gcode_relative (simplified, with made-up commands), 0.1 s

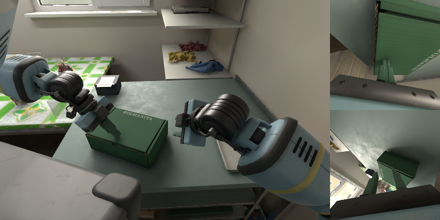R 484 -149 153, 49 53 -69, -78 -8 -62, 38. L 444 58 100, 11 -52 -85, 98 -8 18, 0. Base. Camera 115 -225 503, 76 24 -61, 30 -95 -1

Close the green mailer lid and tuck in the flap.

T1 G91 G1 X1.7 Y-2.8 Z3.9 A-1.1 B2.4 C-0.7 S37.9
T2 G91 G1 X0.4 Y1.8 Z3.9
